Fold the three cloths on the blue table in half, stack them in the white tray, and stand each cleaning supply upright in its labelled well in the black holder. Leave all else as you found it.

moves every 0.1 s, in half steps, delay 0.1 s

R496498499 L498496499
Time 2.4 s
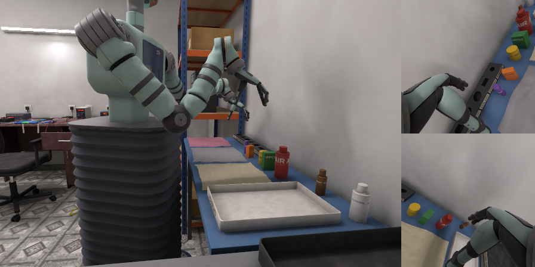C511 R542508433500600500598500481080t513490603i518589604m503590605e480521412 L550534528500600499402500519081t513510603i518411604m503410605e469505577

hold
R499496497e511496480
R499496497e514496471
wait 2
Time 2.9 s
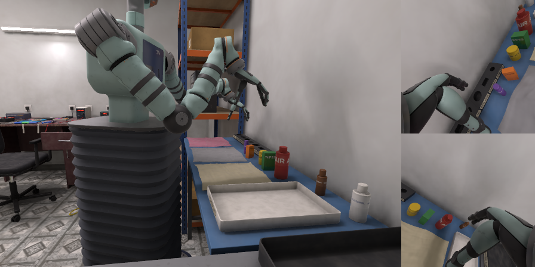C511 R542508433500600500598500481080t513490603i518589604m503590605e481520409 L550534528500600499402500519081t513510603i518411604m503410605e469505577

hold
hold
B494499508
B483497524
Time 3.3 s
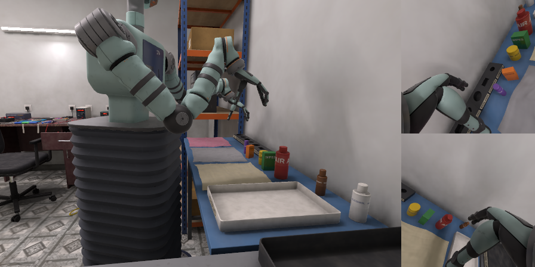C511 R542508433500600500598500481080t513490603i518589604m503590605e481520409 L550534529500600499402500519081t513510603i518411604m503410605e469505577

B471495540
L484490499 B462494553
B457493561
B455492563
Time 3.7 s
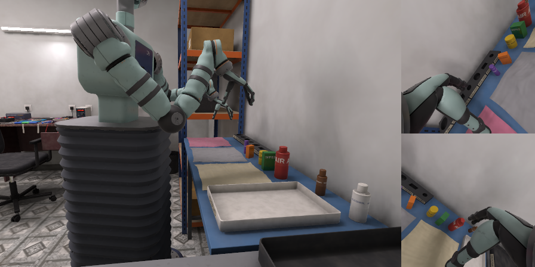C511 R530508448500600500600500494080t513490603i518589604m503590605e474520415 L525534544500600499400500505081t513510603i518411604m503410605e443505581

B458492560
B464493551
B473495537
B486498520
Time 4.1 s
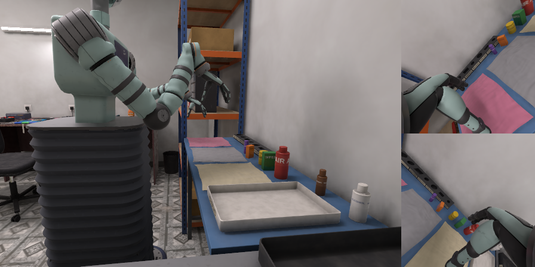C511 R512507464500600500599500511080t513490603i518589604m503590605e463520422 L491533557501600499401501488081t513510603i518411604m503410605e404505580

hold
hold
hold
hold
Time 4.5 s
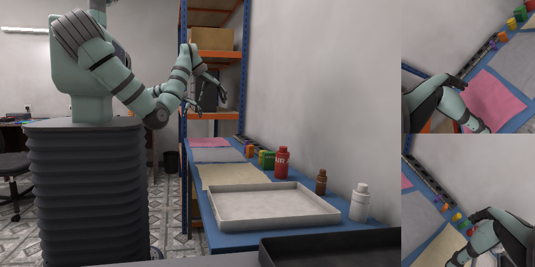C511 R511508466500600500599500513080t513490603i518589604m503590605e461520423 L488534559500600499401500486081t513510603i518411604m503410605e396505579

hold
hold
hold
hold
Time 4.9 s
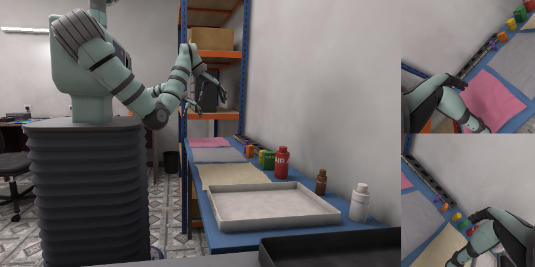C511 R510508466500600500599500513080t513490603i518589604m503590605e461520423 L487534558500600499401500486081t513510603i518411604m503410605e396505579

hold
hold
R497502497 L497500497e500494506
R497516497e511518493 L497514497e499484521
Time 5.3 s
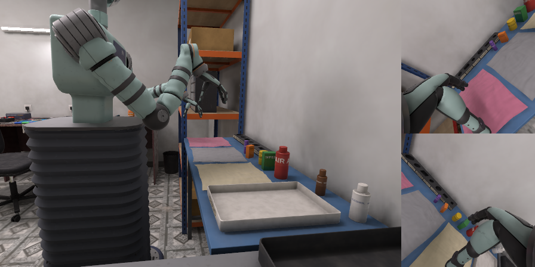C511 R511508466500600500599500513080t513490603i518589604m503590605e461520423 L488534559500600499401500486081t513510603i518411604m503410605e396505579

R499534497e506538502 L497534497e503486528
R501546498e495552515 L500546500499500502500e504494527
R501550498499500502500e488556517 L500550500e505500523
R501550498e491552514 L499544497e504502518
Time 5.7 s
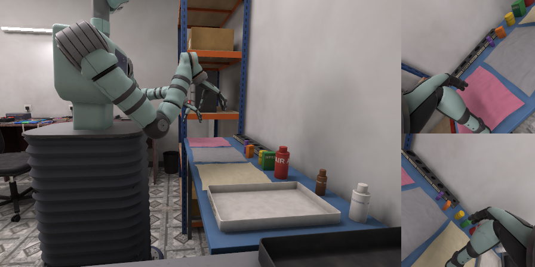C511 R511517466499600500599501513080t513490603i518589604m503590605e461528423 L488543559499600499401499486081t513510603i518411604m503410605e396503584

R501552498501500503500e498550506 L499536497e505500516
R501548498501500504500e501546509 L497526497501500498500e507494517
R501528496e499536523 L497510497e507482517
Re499514516 Le506480513
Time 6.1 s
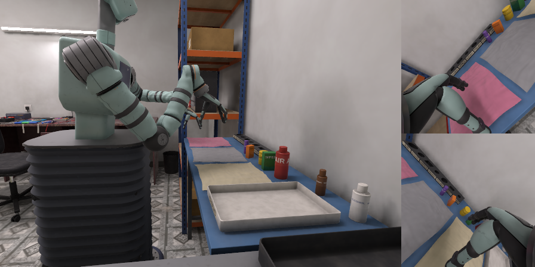C511 R512529466496600500599504513080t513490603i518589604m503590605e460541427 L488552559500600500401500486081t513510603i518411604m503410605e398502589

hold
hold
hold
hold
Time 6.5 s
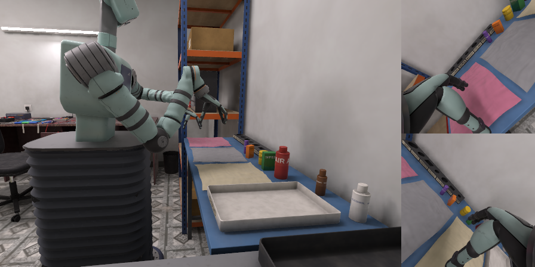C511 R512529466497600500599503513080t513490603i518589604m503590605e459541428 L487551559500600499401500486081t513510603i518411604m503410605e398500589

R504500493m500499500 L508498488m500501500
R509502486m500499500e518500479 L515498480m500501500
R513504481t500505501i500497501m500498500e523502470 L517496474t500495501i500503501m500502500
R514504477t500502501i500498501e522500465 L518496470t500498501i500502501
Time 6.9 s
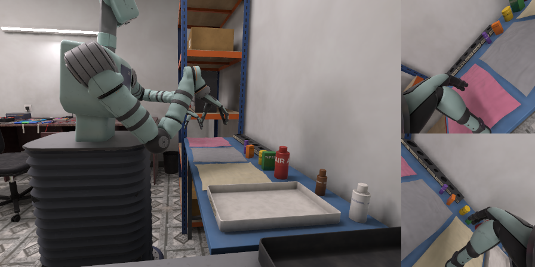C511 R514530464497600500599503513080t513491604i518589604m503589605e462541424 L490551555500600500401500486081t513509604i518411604m503411605e402503589

R515504475501500498500t500507502i500495502m500497500e527498458 L520496467t500493502i500505502m500503501
R515504475t500500501i500499500e532496449 L523496463t500500501i500502500m500502500
R518508472e533496446 L529498459i500501500
R523508470t500500499i500499500m500498500e536490436 L532498456t500500499i500500499m500501500
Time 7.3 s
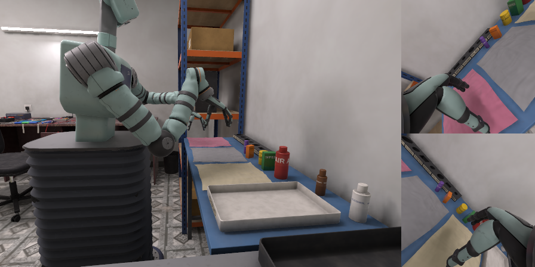C511 R517531459498600500599502513078t513495605i518585606m503586605e466541417 L495551548500600500401500486078t513505605i518416606m503414606e408507587

R527510465501500498500i500499500e538484424 L534498448t500497501i500502501
R528512461t500502500i500497500m500497500e536480419 L538496443501502498500t500497500i500503500m500502500
R529516459t500505501i500498500m500499500e525484426 L542496438t500496501m500501500
R529518457t500510502i500495501m500497500e512488439 L543496434t500490501i500506501m500503500
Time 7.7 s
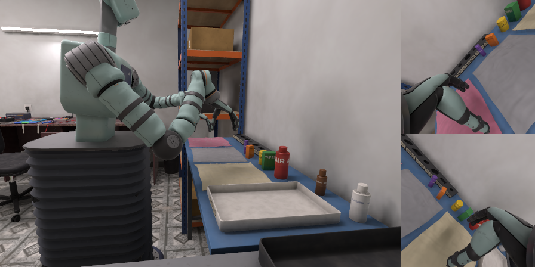C511 R523534452498600500599502513075t513495604i518583605m503584605e474538401 L503551537500600500401500487074t513503605i518418606m503415605e421515582

R532520456501500498500t500502500i500499500m500499500e506492445 L547498429t500498500i500502500m500504500
R534522455t500507501i500495501m500497500e501494446 L549498428t500497500i500503500m500502500
R537526453t500498499i500500499 L553498425t500487500i500509500m500505500
R537528453t500502499i500497499m500495500 L551498422t500500499i500501499
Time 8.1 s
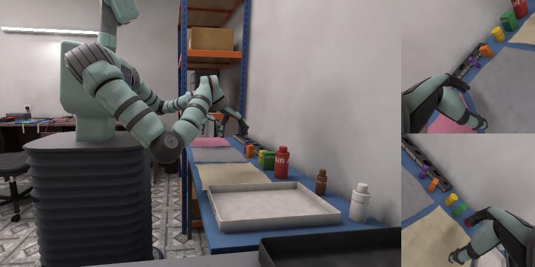C511 R532540441499600500599501513065t513502605i518579606m503581605e475536385 L515552519500600500401500487063t513496606i518423606m504419605e441524569

R536530455501500498500t500501499i500498499m500495500 L551498422t500500499i500502499m500504500
R534530456t500504500i500495500m500495500 L551498424t500502499i500501500m500505500
R533530458i500495500m500495500 L548498425i500503500m500505500
R532532460t500509500i500494500m500498500 L548500427t500496500i500504500m500505500
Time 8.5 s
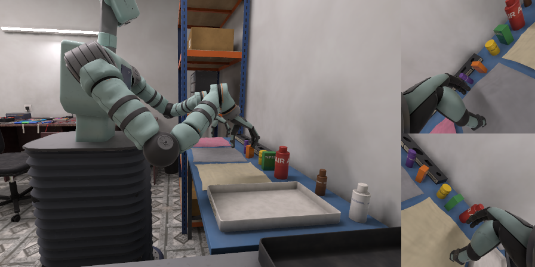C511 R540548431499600500599501513058t513504605i518574605m504575605e473535377 L527552502500600500401500487056t513495605i518426606m504425605e456526554

R531532464t501520499i500488500m500494500 L546506431t500499500i500499500m500502500
R530532468t500503500i500496500m500496500 L541512436t500491500i500505500m500503500
R527532471t499498500m500495500 L536520443t500499500i500502500
R523532474t499495500i500501500m500496500 L535526446t500497500
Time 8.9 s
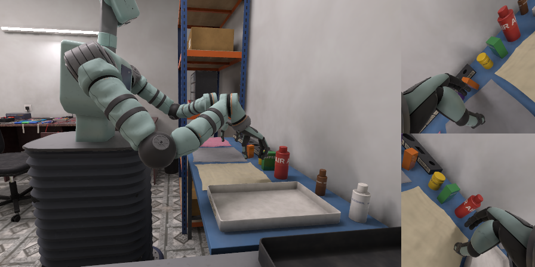C511 R546555424499600500599501513041t513515605i518567605m504571605e472535373 L535554488499600500401500487049t513490605i518429606m504428606e463526543

R521530475 L533528452t500487498i500509499m500507499
R518530479t500502500i500498500 L529530457t500497500i500504500m500505500
R514526484t500503500i500498500 L525530464t500495500i500505500m500503500
R513524485t500508499i500495499m500498499 L521526469t500503500i500499500m500502500
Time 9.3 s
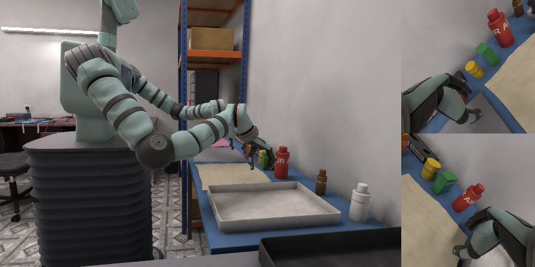C511 R552563419499600500599501513042t513513605i518567605m504567605e471534371 L543562476500600500401500487037t513484604i518435605m504434605e469525529

R513520487t500501500i500499500m500499500 L518524472
R510516491t500506499i500496500m500497500 L515520475i501500500m500502500
R507514492t500498500i500500501 L513516479i500501500
R507514492t500499500i500499500 L510516482t500499500m500501500
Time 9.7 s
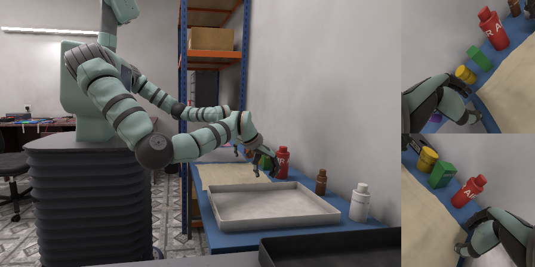C511 R554567416500600500599500513035t513517604i518563605m504565605e471534370 L547567471500600500401500487038t513486604i518435605m504435605e471524523

R506512494m500499500 L510514484t500496500i500502500m500501500
R504508495 L507510485t500499500i500501500
R501502498 L503504492
hold
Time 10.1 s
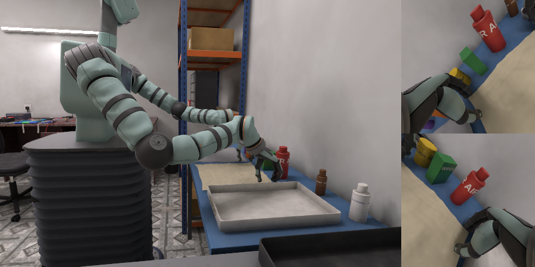C511 R556571414500600500599500513035t513516604i518563605m504564605e471534370 L549571467500600500401500487035t513484604i518437605m504436605e472523517

hold
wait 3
L497496503
R497494503 L497494503e505492504
hold
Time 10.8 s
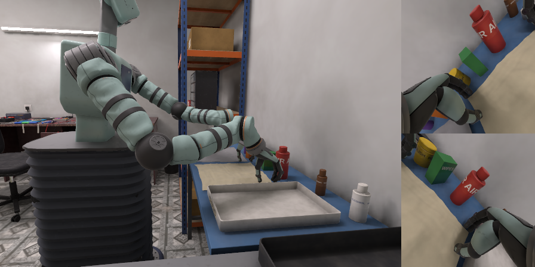C511 R556571415500600500599500513035t513515604i518563605m504564605e471534370 L549571467500600500401500487035t513485604i518437605m504436605e472523517

hold
L496496501
hold
L497498501
R497500501 L497500501
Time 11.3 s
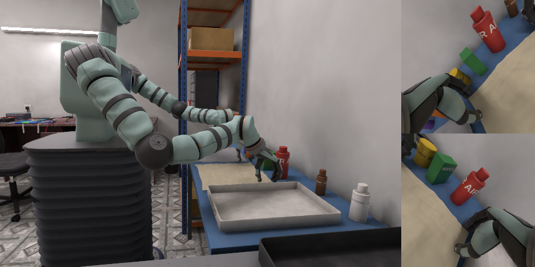C511 R556570415500600500599500513035t513515604i518563605m504564605e471534371 L549570467500600500401500487035t513485604i518437605m504436605e472522518

R498504499 L497504501
R498506499 L499508502
R498508499 L499508502
R500510500 L499510502
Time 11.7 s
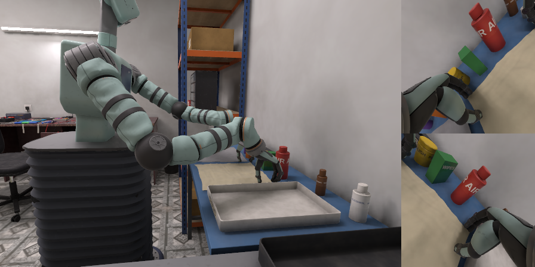C511 R556572415500600500599500513035t513515604i518563605m504564605e471535371 L549572467500600500401500487035t513485604i518437605m504436605e472522517

R499508502 L497510501
R497506501 L497506501
R497502501
L497498501
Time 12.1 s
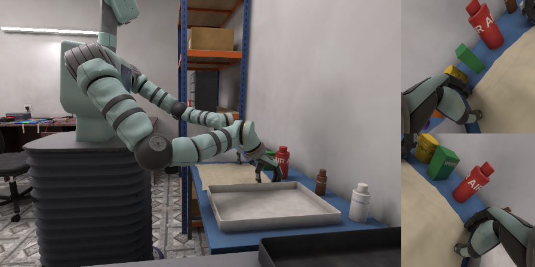C511 R556574414500600500599500513035t513515604i518563605m504564605e470535371 L549574467500600500401500487035t513485604i518437605m504436605e472523516

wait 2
R497500501t500501500 Lt500498500i500501500m500501500
Rt501509499i500495500m500497500 L499500502t500490499i500506499m500503499
Rt502520496i500488498m500494499 Lt501479495i499513497m500507498
Rt503529490i499480495m500489497 L497500501t503470490i499520494m500511497
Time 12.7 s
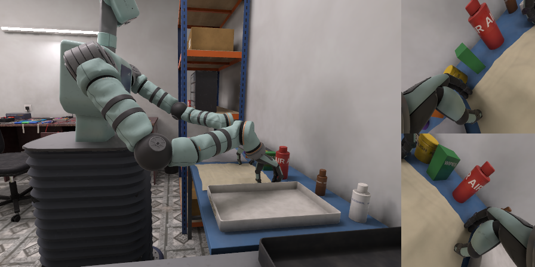C511 R556574414500600500599500513034t513517604i518563605m504564605e470535371 L549574467500600500401500487033t513483604i518438605m504437605e472522516

Rt502524491i499482494m500489497 Lt502477492i499515496
Rt498486504i500507502m500501502 Lt499514504i501491503m500497502
R497496501t498483507i501509504m500504503 Lt498519507i501489504m500496503
Rt498482506i501509503
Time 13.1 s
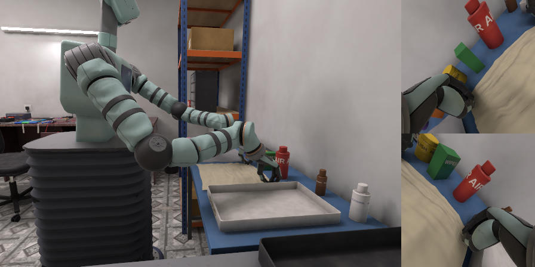C511 R556575414500600500599500513007t514533601i517552603m504555603e470535371 L550575467500600500401500487008t514467601i517449603m504445604e472523516

Ri501506502m500504502 Li501494502m500498502
Rt500497500i501503501m499501501 Lt500503501i500498501m500500501
hold
Rt500503500i500501500 Lt500498500i499500500m500501500
Rt501508499i500497500m500499500 Lt500493498i500503499m500502499
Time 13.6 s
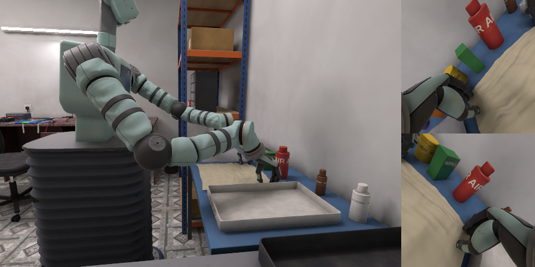C511 R556574414500600500599500513021t513522604i518555605m503557605e470535371 L549574467500600500401500487020t513477605i518444605m504443605e472522516

Rt501513497i500494498m500497499 Lt501489498i500506499m500503499
Rt501515496i500492498m500496499 Lt501490498i500505499
Rt501515494i499489496m500494498 Lt501488496i500508498m500504499
Rt501510497 Lt501487494i500511496m500506498
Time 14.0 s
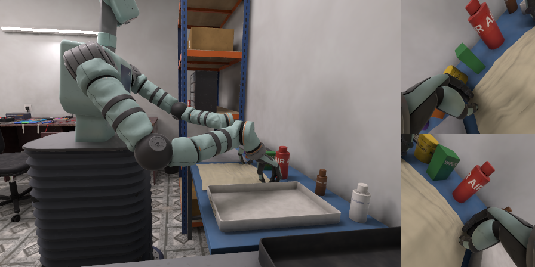C511 R556574415500600500599500513007t513533602i518551604m503555604e470535371 L550574467500600500401500487010t513469603i518446605m504445605e472522516

Rt501508497i500494498m501495499 Lt502485494i499512496m500507498
Rt499488505i501504503m500499502
Rt500495502i500502501m500501501
Rt501504499i500496499m500498500 Lt501493497i500507498
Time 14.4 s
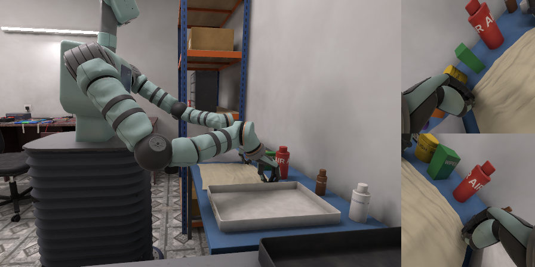C511 R556574414500600500599500513001t513536602i518548604m504550604e470535371 L549575467500600500401500487000t513460600i517453603m504452603e472523516

Rt502513495i499492497m500496499 Lt501492497m500502500
Rt501511496i500493498 Lt501493497
Rt502515493i499490496m500494498 Lt502486493i500511496m500504499
Rt502515493i500489495 Lm500504499
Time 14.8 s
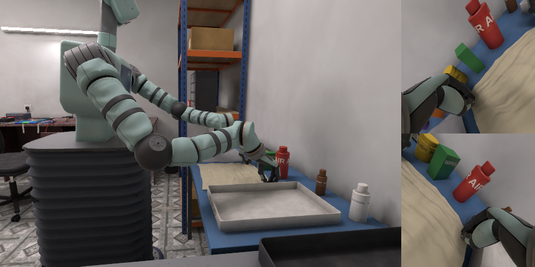C511 R556575415500600500599500513000t513539601i517546604m503549604e470535371 L549575467500600500401500487000t513459600i517454603m504453603e472523516

Rt503517491i499487494m500495498 Lt503486492i499512494m500505498
Rt504520488i499483492m501494497 Lt504483490i498515492m500506497
Rt501491504i500503502m500502502 Lt505482489i498516492m500507497
Rt501494505i501500502m500499503
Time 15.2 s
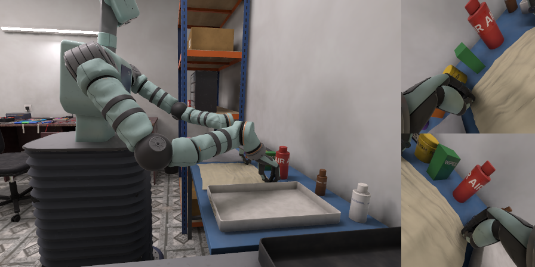C511 R556575415500600500599500513000t511543600i517546604m503546603e470535371 L549575467500600500401500487000t512456599i518455603m503454603e472523516

Rt501495504i500499501m500499502 Lt501511506i499495503m500498503
Rt501501502i500497501m500496501 Lt501508505i499497503m501501502
Rt501504500i500495500m500495500 Lt501506505i499499502m501502502
Ri500494499 Lt502502503i500503501m500504501
